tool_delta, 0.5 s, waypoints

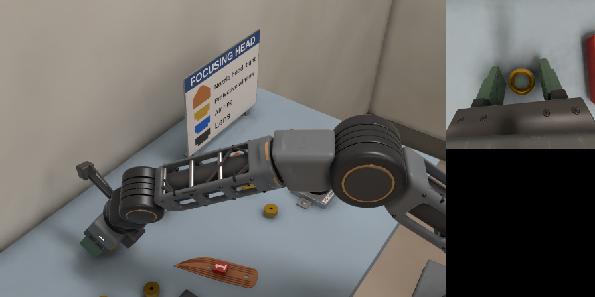R -219 727 626, -51 82 28, 49 1 87, 52. Camera 753, 0 64 77, 100 0 0

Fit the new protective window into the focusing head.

R500500500500499500460
